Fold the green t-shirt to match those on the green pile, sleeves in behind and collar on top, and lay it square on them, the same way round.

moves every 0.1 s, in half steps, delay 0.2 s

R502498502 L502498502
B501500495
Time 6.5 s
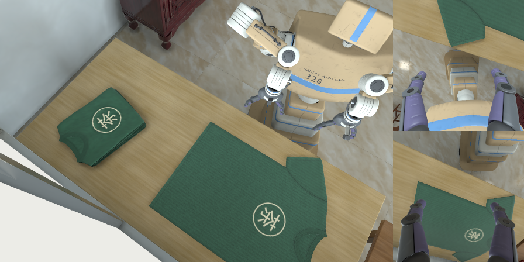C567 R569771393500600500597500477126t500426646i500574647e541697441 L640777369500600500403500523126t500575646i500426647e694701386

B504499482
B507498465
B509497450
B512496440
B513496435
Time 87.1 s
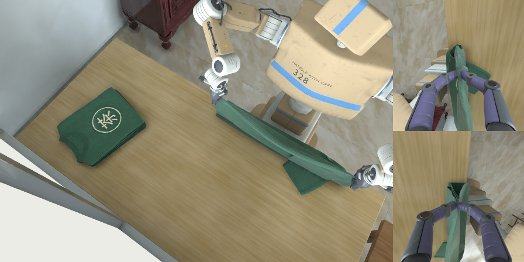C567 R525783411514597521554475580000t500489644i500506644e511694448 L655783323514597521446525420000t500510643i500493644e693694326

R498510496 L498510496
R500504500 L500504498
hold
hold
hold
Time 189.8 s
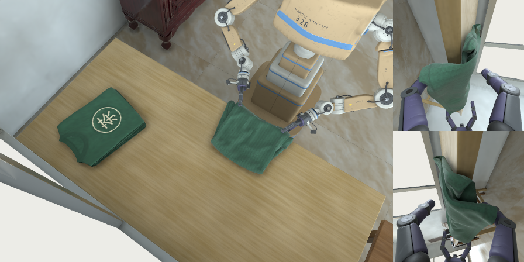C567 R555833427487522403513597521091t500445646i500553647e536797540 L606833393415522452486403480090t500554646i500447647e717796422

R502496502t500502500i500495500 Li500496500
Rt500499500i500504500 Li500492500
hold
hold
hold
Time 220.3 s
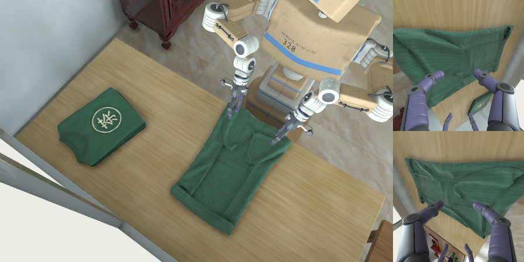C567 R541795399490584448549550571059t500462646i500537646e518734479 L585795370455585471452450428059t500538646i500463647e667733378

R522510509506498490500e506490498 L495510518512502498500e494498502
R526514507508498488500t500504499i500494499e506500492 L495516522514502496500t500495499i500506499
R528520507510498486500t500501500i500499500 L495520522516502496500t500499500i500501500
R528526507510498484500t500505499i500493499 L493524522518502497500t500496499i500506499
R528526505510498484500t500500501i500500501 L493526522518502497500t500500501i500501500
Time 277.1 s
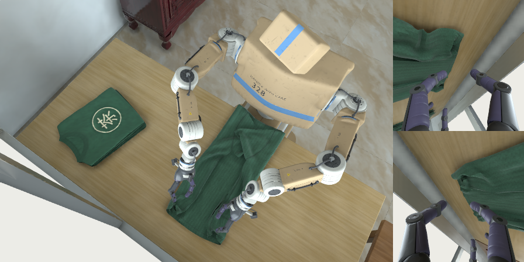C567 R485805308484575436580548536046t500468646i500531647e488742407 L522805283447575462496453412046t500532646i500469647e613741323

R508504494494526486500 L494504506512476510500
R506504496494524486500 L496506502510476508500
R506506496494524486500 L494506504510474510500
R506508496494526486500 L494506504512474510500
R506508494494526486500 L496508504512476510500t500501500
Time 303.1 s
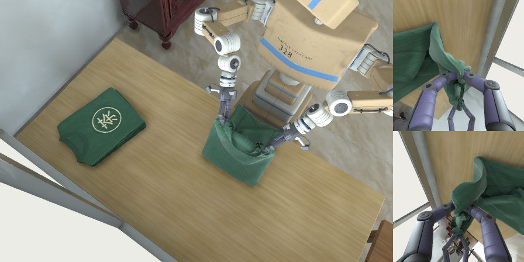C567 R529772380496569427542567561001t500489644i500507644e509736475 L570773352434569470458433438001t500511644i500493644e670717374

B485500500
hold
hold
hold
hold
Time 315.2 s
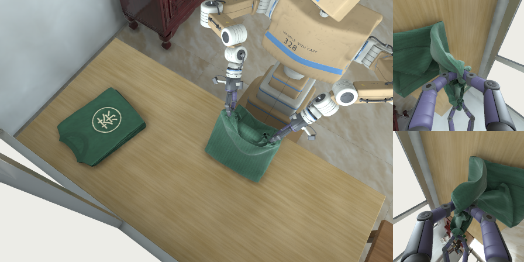C567 R534773389496569427542567561001t500489644i500507644e515737486 L576773360434568470458433439001t500511644i500493644e678717384

R505532532496498502500 L532528513498500504500
R507534532496498502500 L532532515498500504500
R509536532496498502500 L529536519496500504500
R511538532496500502500 L527536521496500504500
R513538530494500502500 L525536523496500504500
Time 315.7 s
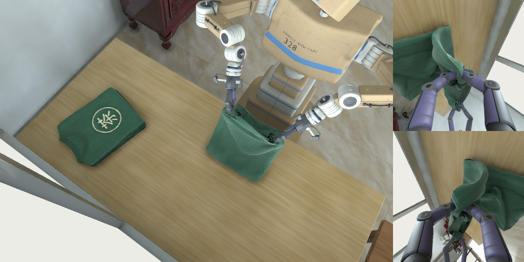C567 R536781396496565425540570559001t500489644i500507644e510743492 L583781363431566469461430440001t500511644i500493644e685722380

R513538530494500504500 L525538525494500504500
R511538530494500504500 L523540523494500504500
R513540532496498504500 L523540525494502504500e508526490
R513540530496498504500 L523540525494502504500e508528490
R515538530494500504500 L523540525494500504500t500479489e506530490
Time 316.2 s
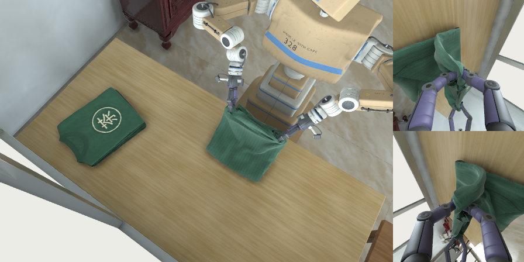C567 R539792403494561421538574555001t500489644i500507644e506751498 L589792368429561466463426443001t500511644i500493644e689728378

R515540530494500504500 L521542525496500504500
R517540529494498504500 L519540527494502504500
R517538527492498504500 L519538527494502506500
R519538529492498504500 L519538529494502506500
R519538529492498504500 L519538529494502506500
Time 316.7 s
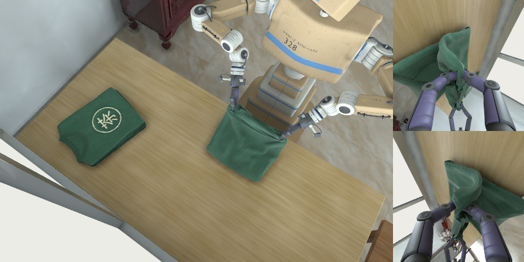C567 R543803411494557418535578552001t500489644i500507644e505761504 L595803375426557464465422448001t500511645i500493644e691737375

R517534527492498504500 L519536527492502506500
R515532526492498504500 L519534525492502506500
R513528524492498504500 L517530523494502506500
R511524520492500504500 L513524518496500506500
R508516514494500504500 L510516512496500506500
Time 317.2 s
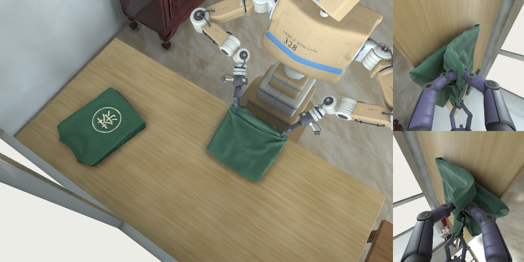C567 R548814417494551414532582547001t500489644i500507644e505776515 L599813382423551463468418453001t500511645i500493644e698755373

R502510510 L508510506
R500504506 L506504502
L502498500498500502500
hold
hold
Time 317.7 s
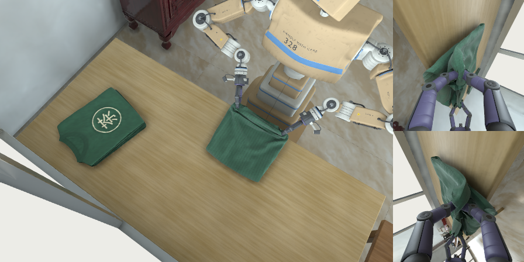C567 R550818421494548413530584544001t500489644i500507644e509786523 L602818385421548462470416454001t500511645i500493644e703769376

hold
hold
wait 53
R496486494498498500500 L496484496500502502500
R494470488496494498500e484462486 L490470490500506504500e498452492
R491454480496492496500 L485454482502510504500
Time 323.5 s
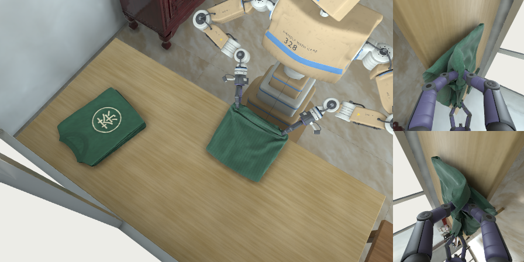C567 R550818421494548412530584544001t500489644i500507644e509786523 L602818385421548462471416455001t500511645i500494644e703769376

R487442474496488494500 L481442477504512506500
R487440472496486494500 L483440477504512506500
R489442472496486494500 L481442479504514506500
R495450476496486494500 L482452483506516506500
R499460478494484492500 L484462488506516508500
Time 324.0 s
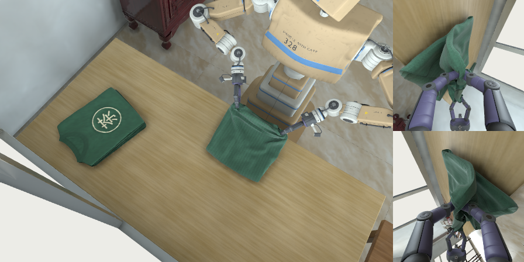C567 R548807415503545411530585543001t500489644i500507644e504774520 L597806381416545470471415455001t500511645i500494644e705754374

R503470482492484492500 L486470496504516510500
R506478486490482492500 L488476498504518512500
R508484488490480494500 L490482500504520512500
R508486488490480494500 L490486502504520512500
R508488488490482492500 L490490504504518512500
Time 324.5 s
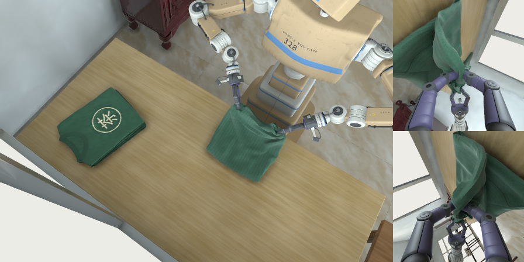C567 R548798409519539410530585543001t500489644i500507644e503770520 L593797378409539485471415456001t500511645i500493644e709751375

R508490490492484492500 L490492504502516510500e494504498
R508494494494486494500 L492494504502514508500
R508498496494490496500 L496496504502510506500
R508504502496494498500 L502504508500506504500
R508512508496496500500 L506512510498504504500
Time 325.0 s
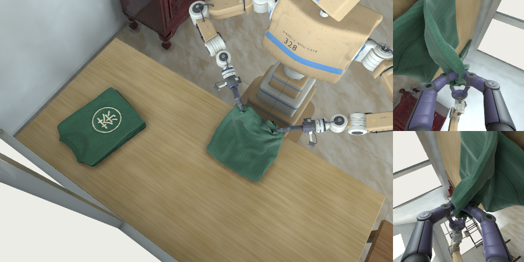C567 R550795406536531412529586542001t500489644i500507644e503771520 L590795379405530501472414458001t500511645i500493644e709752375

R510522516 L510522514498502504500
R511530518496498502500 L511528518498502504500
R513534520494496502500 L513534520498504506500
R513534520492494500500 L513536520498506506500
R513536518494496500500 L513536518498504506500
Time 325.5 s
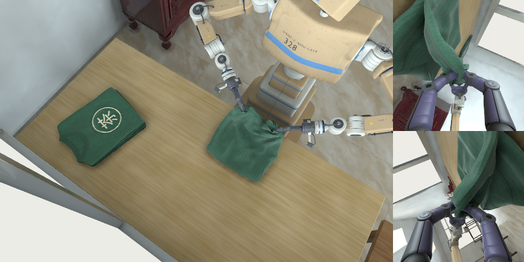C567 R552800408539528412527588540001t500489644i500507644e504775522 L591800382404527504474412460001t500511645i500493644e710757376

R513538518494496502500 L513536518496504504500
R514536516 L511536518496504504500
R511536518496498502500 L511538518496502504500
R512536516496498502500e508516504 L511538518
R510534514496500502500e506514502 L510534516498500502500
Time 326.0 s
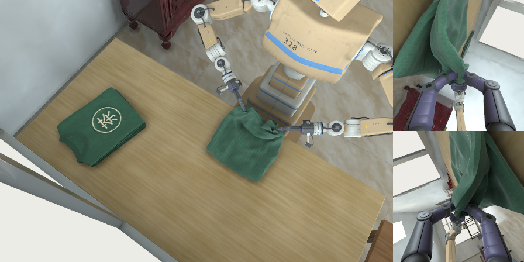C567 R556810413543523413525590536001t500489644i500507644e507781526 L594810387403523507476410463001t500511645i500494644e710765377

R508526510496500502500 L508528512496500502500
R506520508 L506520508
R504508506 L504508504498500502500
hold
hold
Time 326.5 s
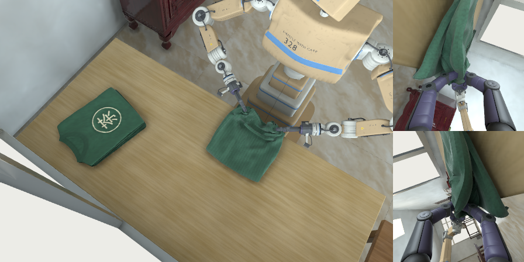C567 R558819416543521412523591534001t500489644i500507644e508785527 L596819390403521507477409466001t500511645i500494644e710771378

hold
hold
hold
R500498500
hold
R502498500
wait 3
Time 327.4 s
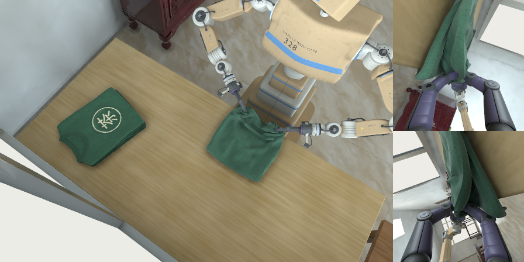C567 R558819416543521412524591534001t500489644i500507644e508785527 L596819390402521507478409466001t500511645i500493644e710772378

R498498504498500502500 L502496502
R496498506 L506496500e496494498
R494498510498500502500 L508498500498502502500
R494496512496498502500 L510498498
R492496512 L512498498498502504500
R492496512496498500500 L512496498496502504500
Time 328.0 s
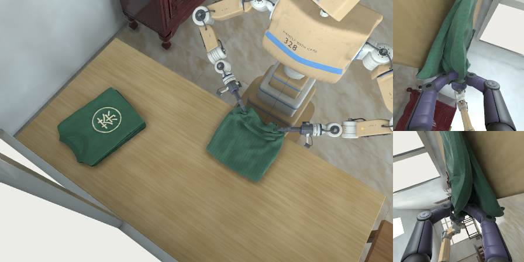C567 R557819417543521412522592532001t500489644i500507644e508785528 L597819390402520508478408467001t500511645i500494644e710771378

R492496512496498502500 L512496498496502504500
R492496512496498502500 L512496498
R492496512496498502500 L512496498498502502500e514506506
R492496512496498502500 L510496498498502504500e516512508
R492498510 L510498498e510506504
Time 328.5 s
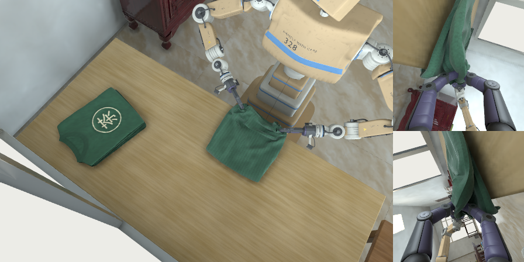C567 R554819420544518412521593530001t500489644i500507644e508784531 L600819389402518509480407469001t500511645i500494644e712771379

R496498508498500500500 L508498500498500502500e500500500
R498498504498500500500
hold
hold
R502496502
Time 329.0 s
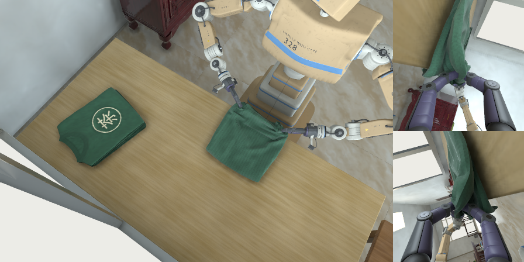C567 R553819421545517412520594528001t500489644i500507644e508783533 L602819388402516509482406471001t500511645i500494644e715772380

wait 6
R500488498502502500500 L498488498500498498500
R498478492504504500500 L492476496502496496500
R496466486508508500500 L486464494504492492500
R495456482512512498500 L482456489504490490500
R495444474514514498500 L478446485504486488500
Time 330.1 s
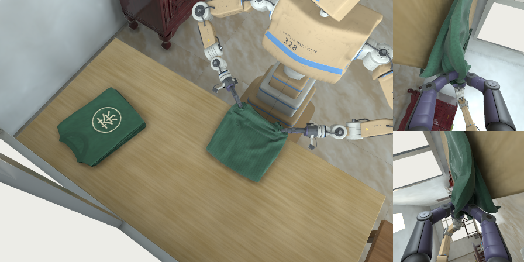C567 R553817420544518412521593529001t500489644i500507644e507782533 L601817388402518508481407469001t500511645i500494644e715770379

R491438468516514498500 L473438479506484486500
R489434464518516499500 L469434475508484484500
R487436462518516499500 L469436473508484484500
R483438459516512498500 L469438471508488486500
R481438457512508496500 L467438467508492488500
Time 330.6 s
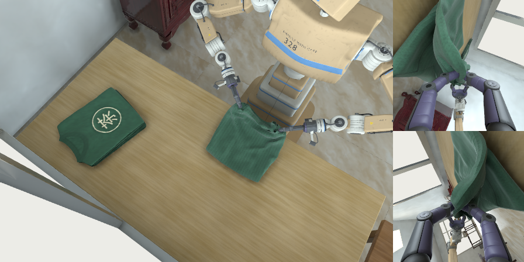C567 R550803413532529410526588538001t500489644i500507644e504775527 L594803382404529497475411461001t500511645i500494644e713760377

R479438455512506496500 L465438463508494488500
R477440453512506496500 L465440461506494488500
R475444451512506498500 L465442457506494490500e456442499
R473446451512506498500e508448440 L465446457508494490500e452452499
R472450449514506496500 L463452455508494490500i500529482e448462500
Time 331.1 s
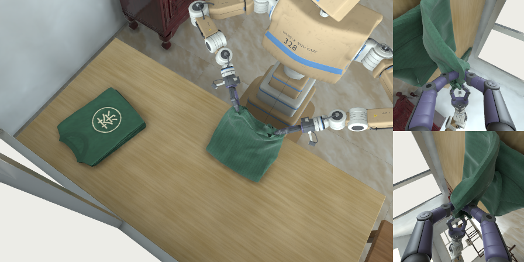C567 R544788400526540412533582547001t500489644i500507644e503764513 L585788372409540492468418452001t500511645i500493644e704746375

R472458449512506496500 L463458453506494490500e446466502
R470464447512506498500 L462462449506494490500e440470504
R466468445512506498500 L461468451508494488500e436476506
R466468443512506498500 L462470447508494490500e430476510
R466472445512506498500 L464474447506496490500e428484512
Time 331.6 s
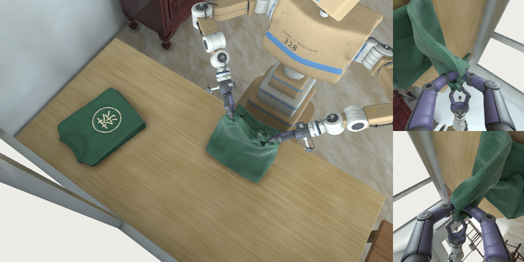C567 R536776386523549416537575554001t500489644i500507644e507752498 L575776359413549491464425445001t500511645i500493644e691735375

R469478451510504498500 L467478453504496492500e428488514
R473484459508504498500 L471484461504496494500
R479490471506504498500 L479486469502496496500
R487490482 L487492480502496496500
R492492492 L494494492
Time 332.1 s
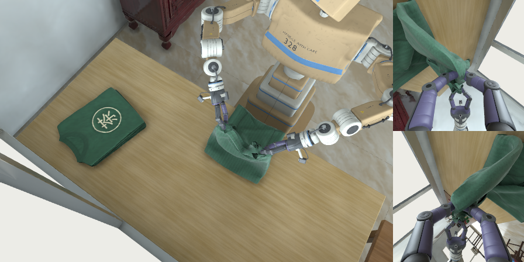C567 R527771372522557421541568561001t500489644i500507644e517741481 L565771346418557492459432439001t500511645i500493644e674730379

R498496500500502502500 L500496500
hold
R502498504500502500500
hold
hold
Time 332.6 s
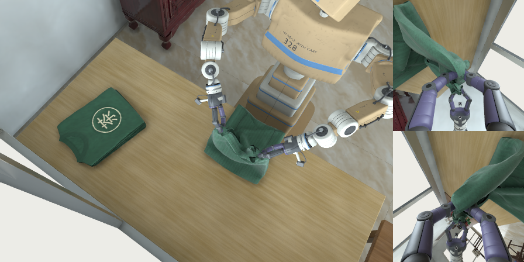C567 R525770369521558421542567561001t500489644i500507644e521738478 L563770343419558491459433437001t500511645i500493644e669730380

hold
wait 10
R508500510 L506500508
R514504516498498500500 L512502516498502502500
R517506525496498500500 L517504525496502504500
R519508531494498502500 L521508531496502506500
